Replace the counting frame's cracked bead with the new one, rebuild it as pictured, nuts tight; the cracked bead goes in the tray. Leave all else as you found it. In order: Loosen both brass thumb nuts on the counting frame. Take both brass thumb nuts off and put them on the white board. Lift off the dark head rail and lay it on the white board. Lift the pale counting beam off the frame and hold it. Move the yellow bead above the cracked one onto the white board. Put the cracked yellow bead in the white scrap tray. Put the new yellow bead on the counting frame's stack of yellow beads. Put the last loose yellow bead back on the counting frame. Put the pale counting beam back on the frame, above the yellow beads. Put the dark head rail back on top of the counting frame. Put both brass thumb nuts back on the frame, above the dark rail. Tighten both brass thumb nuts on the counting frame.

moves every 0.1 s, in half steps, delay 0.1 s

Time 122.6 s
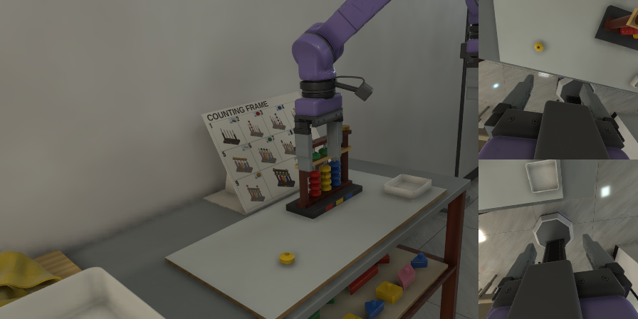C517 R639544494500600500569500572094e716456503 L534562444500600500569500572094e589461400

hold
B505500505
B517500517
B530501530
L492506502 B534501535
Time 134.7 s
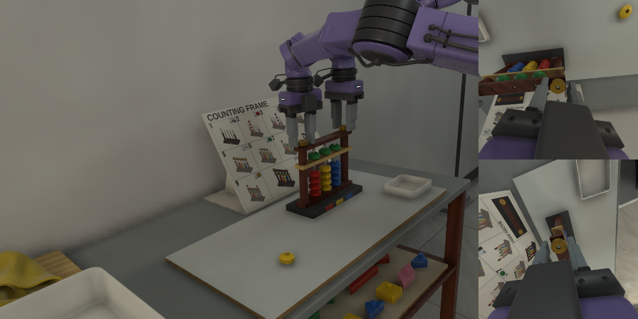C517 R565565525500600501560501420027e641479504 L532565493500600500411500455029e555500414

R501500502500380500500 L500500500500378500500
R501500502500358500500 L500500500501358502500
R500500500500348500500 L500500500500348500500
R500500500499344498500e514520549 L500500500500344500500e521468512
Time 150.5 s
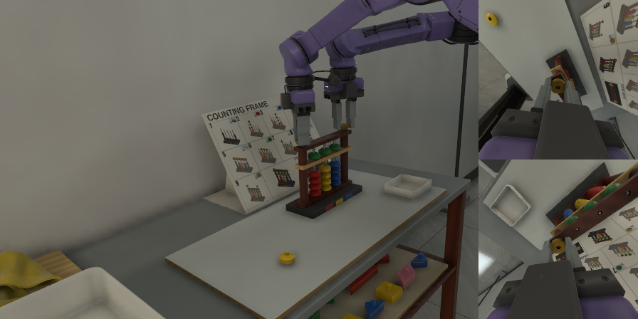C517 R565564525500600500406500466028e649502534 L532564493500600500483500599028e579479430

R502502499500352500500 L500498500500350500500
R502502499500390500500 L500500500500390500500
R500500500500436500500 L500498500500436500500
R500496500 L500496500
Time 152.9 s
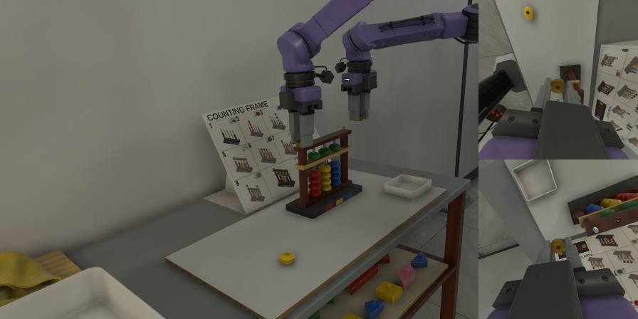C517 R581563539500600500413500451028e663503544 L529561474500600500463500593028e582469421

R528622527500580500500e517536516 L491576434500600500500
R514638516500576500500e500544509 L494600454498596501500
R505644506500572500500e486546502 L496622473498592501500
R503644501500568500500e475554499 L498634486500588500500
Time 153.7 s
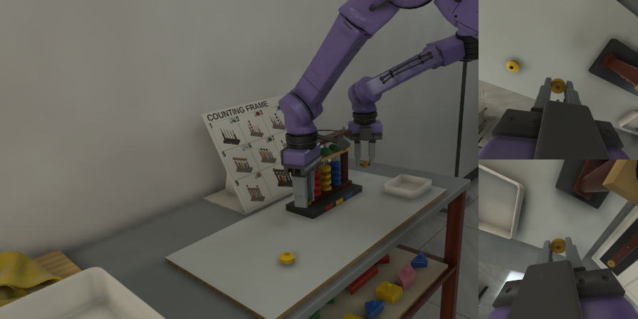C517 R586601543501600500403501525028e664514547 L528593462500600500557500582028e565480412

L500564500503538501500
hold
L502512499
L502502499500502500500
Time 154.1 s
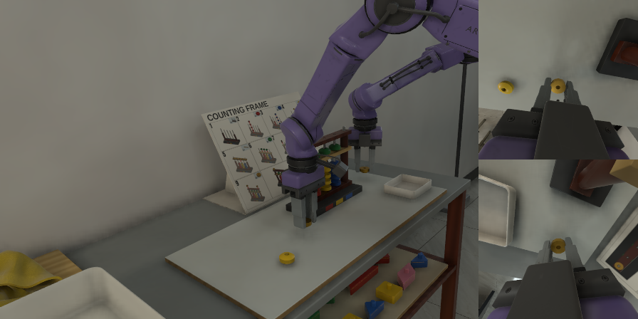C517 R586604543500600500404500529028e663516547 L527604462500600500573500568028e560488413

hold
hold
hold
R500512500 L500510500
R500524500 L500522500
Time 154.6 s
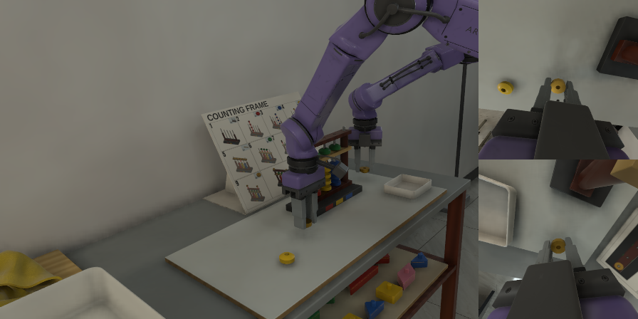C517 R586604543500600500404500529028e663516547 L528604462500600500574500568028e560488413

R502534499 L500534500
R500536500 L500536500
R501526502 L500526500
hold
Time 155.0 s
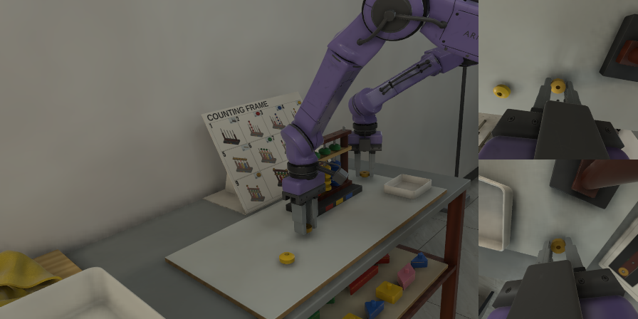C517 R586608543500600500404500529028e662518546 L528608462501600500574500568028e559491415

hold
hold
hold
hold
R500502500500500500518 L500502500500500500518
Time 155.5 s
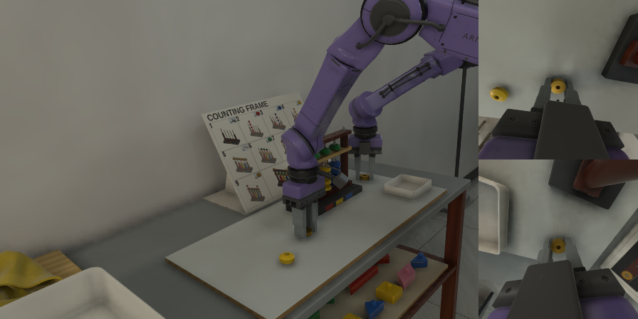C517 R586610544500600500404500529028e662519546 L528610462500600500574500568028e559492415

hold
hold
hold
R500486500 L500486500
R500466500 L500464500
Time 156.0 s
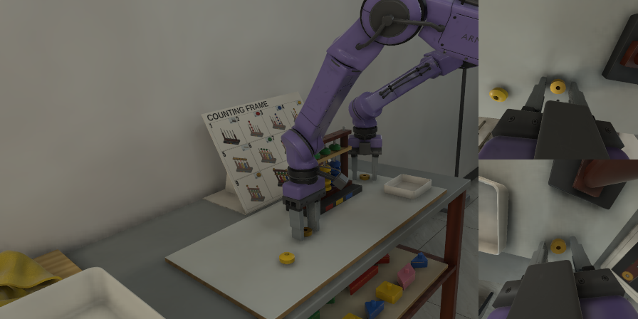C517 R586610544500600500404500529046e662519546 L528610462500600500574500568046e559492415

R500434500500504500500e511472506 L500434500500508500500
R502404499500512500500 L500406500500524500500
R500380500500520500500 L502388499500542500500
R501368497500528500500 L502380499500556500500e511446439
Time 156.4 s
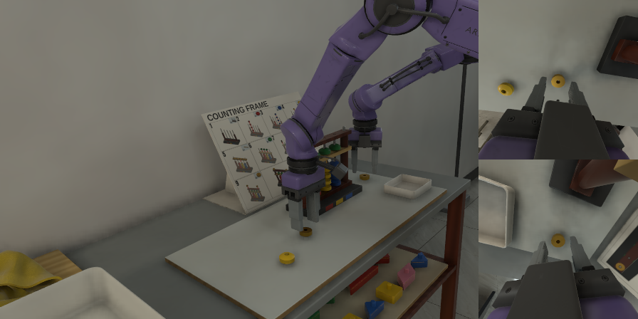C517 R586603544500600500405500531046e663515547 L527602462500600500576500565046e560487413

R499364498499532498500 L502378499500566500500e510452436
R499362498499534498500 L500378500498570501500e510460436
R499366498499534498500 L501380502498572501500
R498374496500534500500 L502386508498572501500
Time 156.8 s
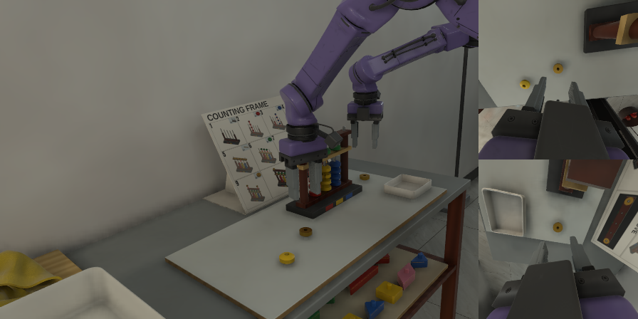C517 R585582543500600500411500545046e666504546 L528584462500600501592500538046e562479403

R490396489500534500500e499450483 L507396519500572500500
R476426478500536500500 L511410532500572500500
R464456466499536498500 L518428553499572498500
R454480460499534498500 L526446578497572499500
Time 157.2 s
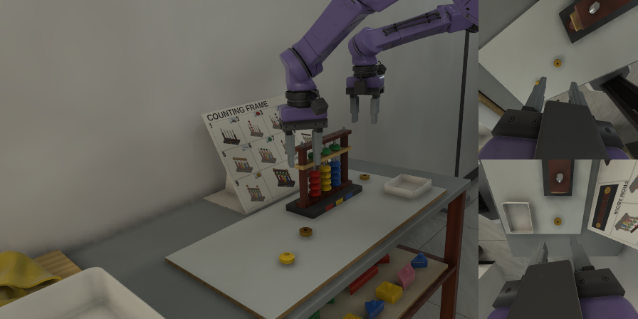C517 R584565542499600501421499561046e667495544 L529567464500600501600500500046e564475397

R461492463499528498500 L534464601498572501500
R473496475 L543482619500570500500
L547496628500568500500
L550502634500566500500e507552600
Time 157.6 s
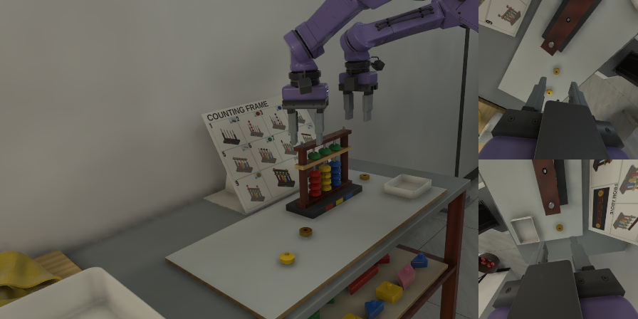C517 R578562536501600500432500573046e661493539 L533560478500600500593500462046e564477405

L548506625500560500500
L540506607502552499500
R500500500 L528506578502538499500
L518504547
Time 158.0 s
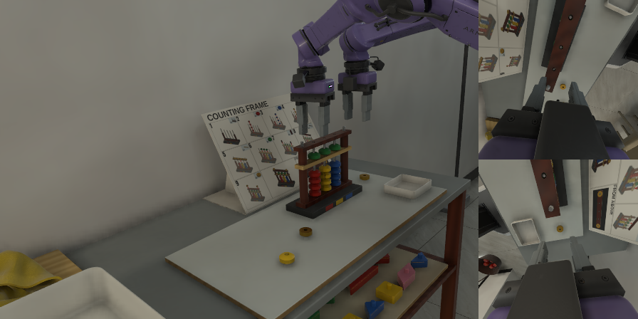C517 R578562536501600500432500574046e660493539 L540560497500600499575499434046e566485420

L509502524503510501500
hold
hold
hold
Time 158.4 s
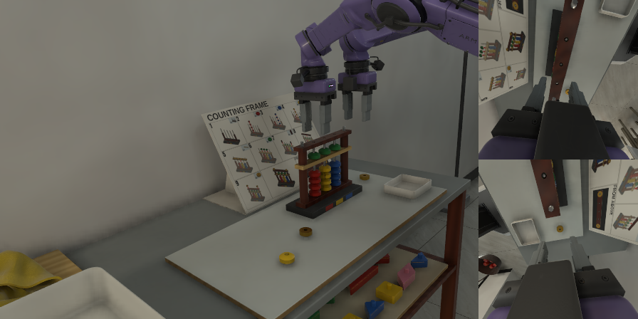C517 R578562536501600500432500574046e660493539 L542561503500600500568500427046e567488425

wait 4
L499516498
L499530498
L499544498
L499544498500502500500
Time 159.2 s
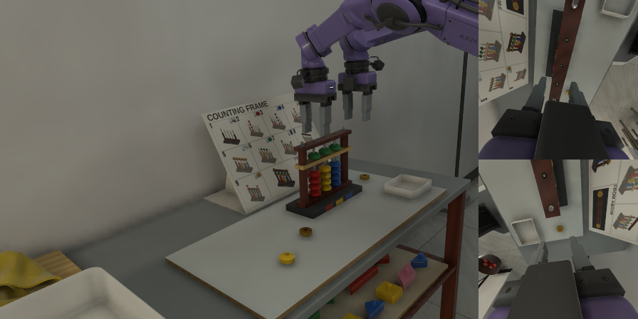C517 R578562536501600500432500574046e660493539 L542562503500600500568500427046e567489425

L499534498
hold
L500508500500500500500
hold
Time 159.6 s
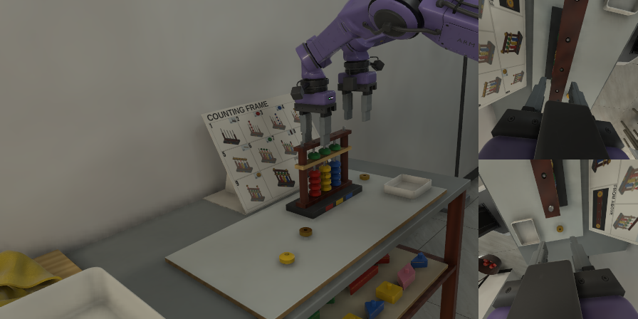C517 R578562536501600500432500574046e660493539 L542568503500600500567500426046e566491425

hold
hold
L500498500500500500460
L500498500500500500460
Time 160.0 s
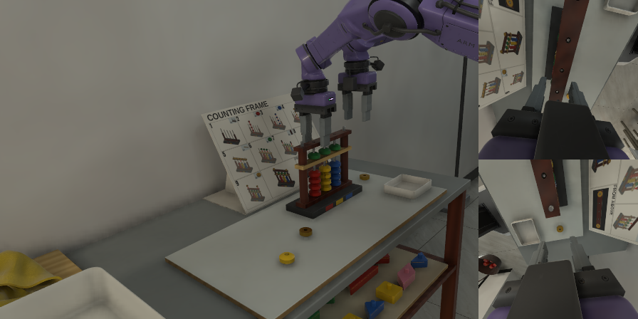C517 R578562536501600500432500574046e660493539 L542568503500600500567500426045e566491426

L500498500500500500468
hold
L500496500
L502480499
L499460498
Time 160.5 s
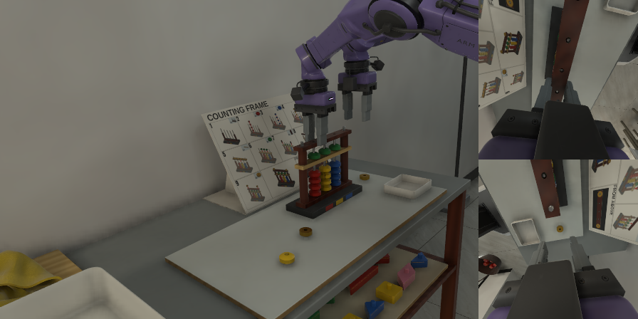C517 R578562536501600500432500574046e660493539 L542568503500600500567500426027e566491426

L496446495
R498500496 L488444488
R481500483 L468458471
R461502463 L447476450
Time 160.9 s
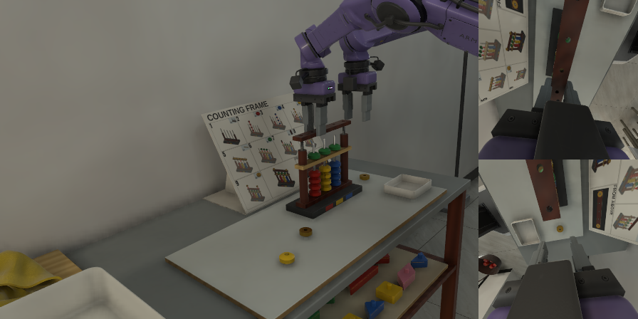C517 R578562536501600500432500574046e660493539 L541561502500600500567500426027e567488424

R433502439e438512458 L422492428e467500445
R416504420e420520443 L405498412e461506436
R404504408e410526427 L395500404e460510433
R401504407e407532416 L393500400e465512435
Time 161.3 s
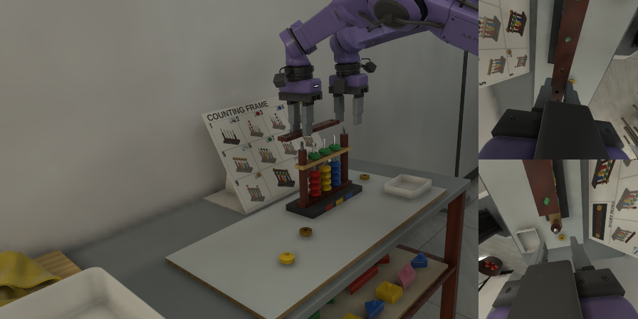C517 R568562527501600500432501574046e652494534 L530559492500600500567500426027e563487417

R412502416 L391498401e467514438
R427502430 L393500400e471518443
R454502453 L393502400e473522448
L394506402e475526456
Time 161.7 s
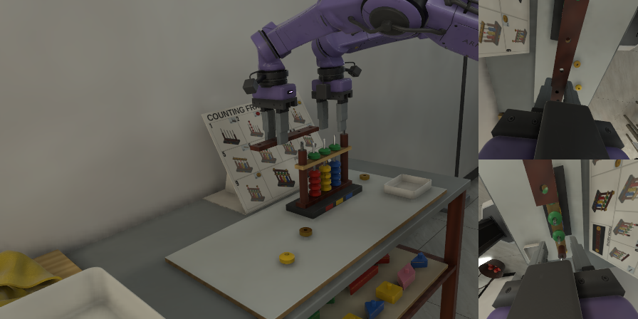C517 R555563515501600500432501574046e639499521 L513559476500600500567500426027e557489407

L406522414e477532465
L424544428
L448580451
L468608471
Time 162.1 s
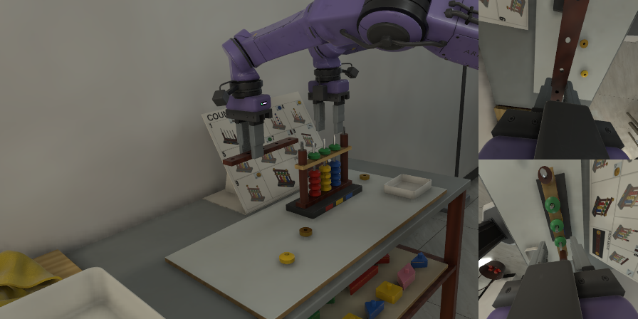C517 R553563513501600500432500574046e636501517 L499563463500600500567500426027e553494401

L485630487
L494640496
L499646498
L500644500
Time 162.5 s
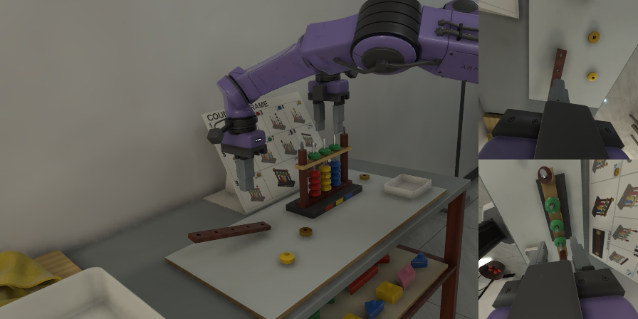C517 R553563513501600500432500574046e636501517 L496582461501600500567499426000e551502402

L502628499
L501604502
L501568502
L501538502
